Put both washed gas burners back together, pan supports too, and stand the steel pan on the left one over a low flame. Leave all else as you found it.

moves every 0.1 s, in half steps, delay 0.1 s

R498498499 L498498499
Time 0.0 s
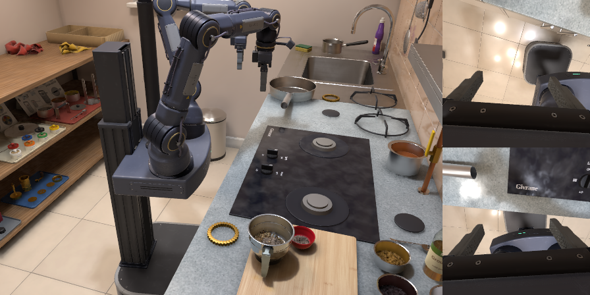C530 R537617572500600500490500400110e483556516 L519620645500600500490500400110e442558637

R498494499 L498494499
R498482499e500484500 L498482499e500484500
R498466499e500466500 L498466499e500466500
R498454499e500458500 L497454497e500458500
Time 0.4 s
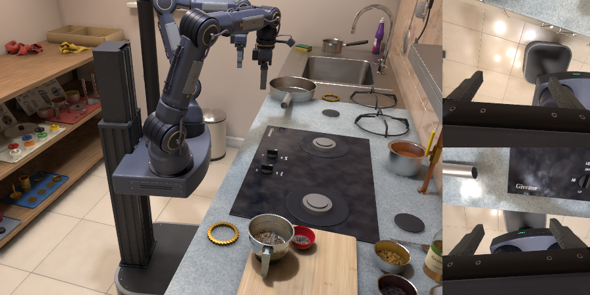C530 R537614572500600500490500400110e483555516 L519617645500600500490500400110e442557637

R498450499e500458500 L497448497e500458500
R498450499e500458500 L498448499e500458500
R497458497e500458500 L498458499e500458500
R497458497e500460500 L500458498e500460500
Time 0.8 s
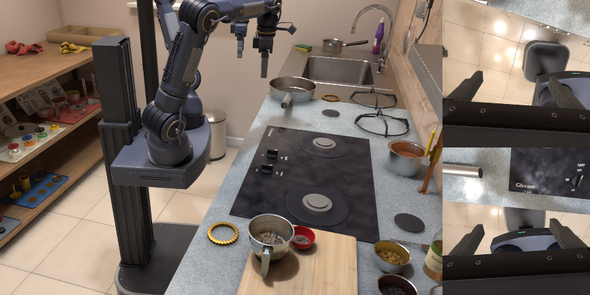C530 R537605572500600500490500400110e483546516 L519608645500600500490500400110e441547637

R498458499e500460500 L500458498e500460500
R498460499e500460500 L498460499e500460500
R498464499e500460500 L498464499e500460500
R498472499e500460500 L498472499e500460500
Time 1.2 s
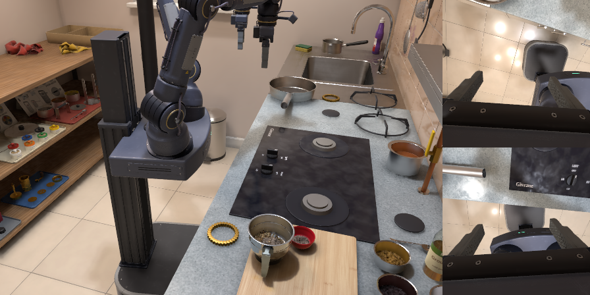C530 R537595572500600500490500400110e483537516 L519598645500600500490500400110e442538637

R498486499e500474500 L498486499e500474500
hold
hold
hold
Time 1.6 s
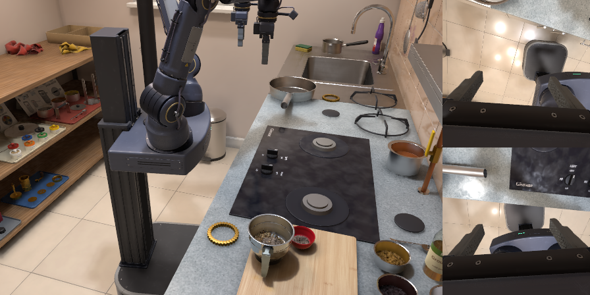C530 R537593572500600500490500400110e483531516 L519596645500600500490500400110e442533637

L497496497
R499498496 L500496498500500500483
R497508480500502500500 L518496500500498498500
R496520458500506500500 L543496500501496494500
R495532435500510500500 L568498502500494492500
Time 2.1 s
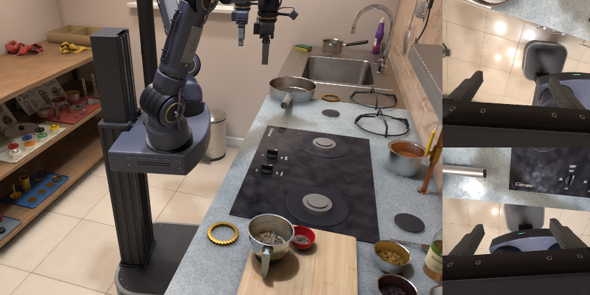C530 R537593571500600500490500401110e482531515 L521596645500600500491500400110e443533637

R495540421502512500500 L587502503500492490500
R494546409500512500500 L598512505501490487500
R494546407500512500500 L598522505501492487500
R494548407500512500500 L598532505501492487500
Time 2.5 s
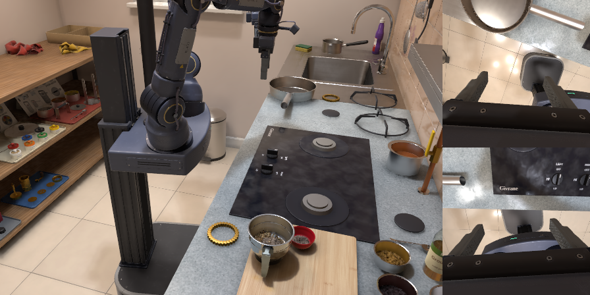C530 R537602554500600500481500402110e477530505 L540597646507600500497500400093e457531640

R493550405500514500500 L596540505501492487500
R491548405500514500500 L594544506501492487500
R492548407500512498500 L592544506501492487500
R494548407500512498500 L595544508501490487500
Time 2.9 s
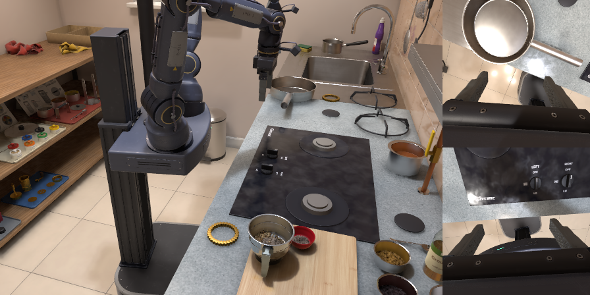C530 R535613534500600501471501404110e471530496 L561605647515599501503500400093e475532642

R494548409500514500500 L595544508501490487500
R495546413498512500500 L595544508503492487500
R493540421498510500500 L592542506503492487500
R493530438500510500500 L594544506501492487500
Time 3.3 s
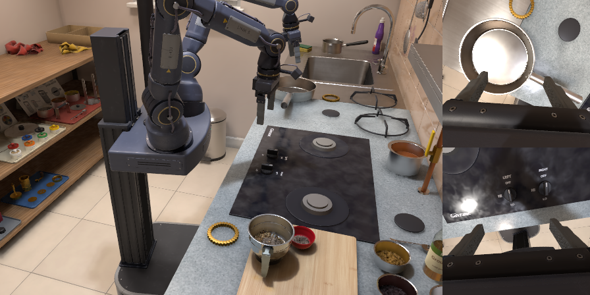C530 R534624514500600500463500407110e468530490 L582616649523597503510501400093e493538642

R495520456 L592544506501492487500
R498510476 L591548509501492487500
L588552507501492487500
R498500499498502500500 L586560508503492489500
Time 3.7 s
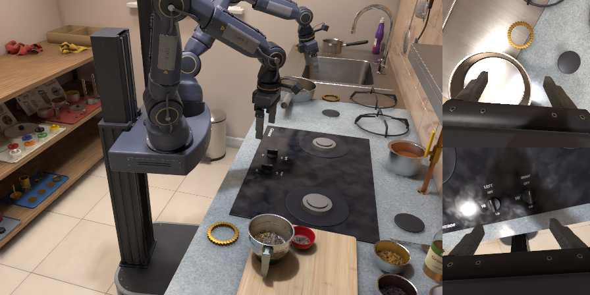C530 R534629504500600501459501409110e468531489 L600624650530595505515500401093e510547642

L578562508503492489500
L571564505502494489500
L561560506502496491500
L546546503502496493500
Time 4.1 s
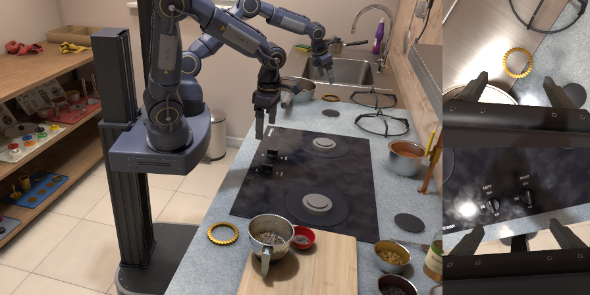C530 R534630504500600500458500409110e468531489 L621640651537593508521500402093e525560640

L532532503501496496500
L515514503
hold
hold
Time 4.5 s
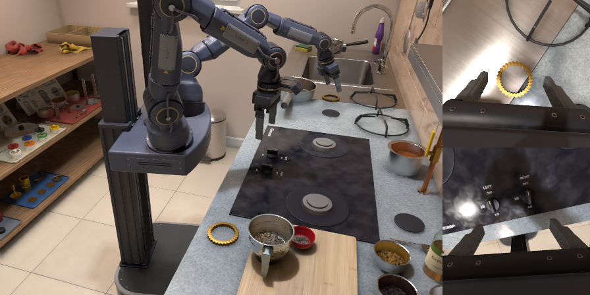C530 R534630504500600500458500409110e468531489 L629648652539592509524500403093e532569638

L498498499
hold
L498498499
R496498499
L498496499
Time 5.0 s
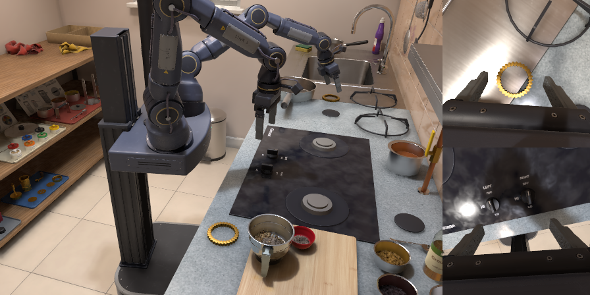C530 R534629504500600500458500409110e468531489 L629648652539591509523500403093e532569638

hold
hold
hold
L496520499
L494540501
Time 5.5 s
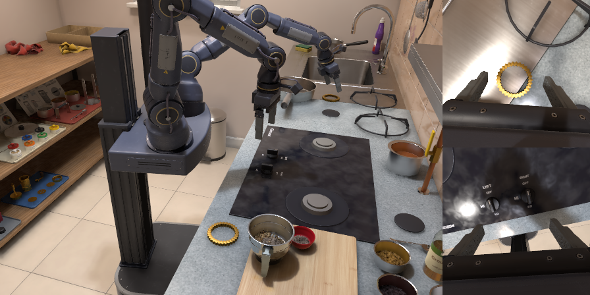C530 R533629504500600500458500409110e468531489 L629648652540591509523500403093e532569638

L494544501
L498534500501500498500
L498530499
L496526499
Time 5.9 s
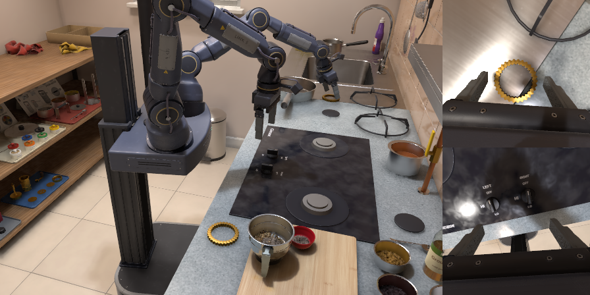C530 R533629504500600500458500409110e468531489 L628657652540591510523500403093e533571639

L498512500
L498502500
hold
L498496499500500500467
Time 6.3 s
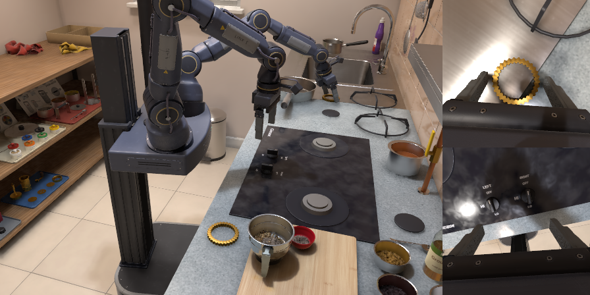C530 R533629504500600500458500409110e468531489 L628661652540591510523500403093e534573639

hold
hold
L498498500
hold
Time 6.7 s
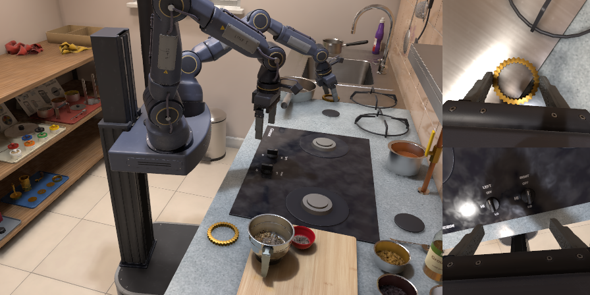C530 R533629504500600500458500409110e468531489 L628660652540591510523500403076e534573639

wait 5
L498498500
hold
hold
hold
R513500485502500500479 L498474499
R530502470 L496452491
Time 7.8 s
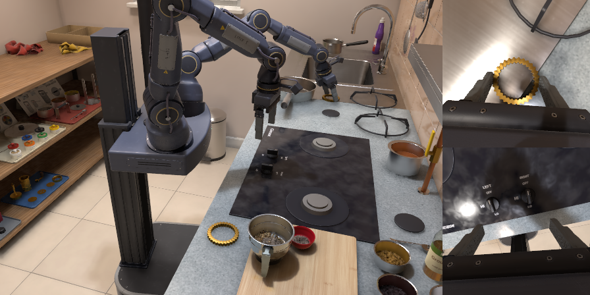C530 R534629504500600500458500409110e468531489 L628660652540591510523500403076e534573639

R544504454 L488452460500506500500
R554506444 L476466428500512500500
R563508437 L471478408500516500500
R566508432 L469484396500518500500
